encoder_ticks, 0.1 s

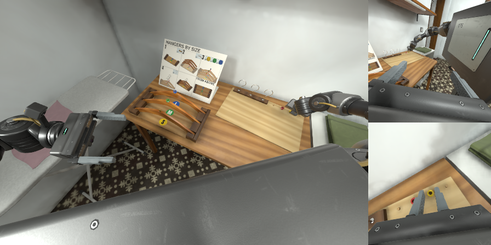R joints 49 83 -84 84 -29 -39 -39, 429 -785 51, 35 -61 -71, -87 -50 0, 26. L joints 35 63 -31 142 -35 31 -107, 299 131 347, -20 -97 -12, -98 21 -6, 110. Torso joints 783. Base. Camera 118 -16 645, 52 -12 -84, -22 -97 0
2608,2992,1096,3002,1717,1607,1604,26,2446,2764,1693,3666,1651,2404,826,110,783,0,0,2048

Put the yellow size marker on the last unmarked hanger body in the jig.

2651,2971,1018,2965,1751,1625,1604,25,2447,2765,1694,3667,1652,2405,829,110,782,0,0,2048
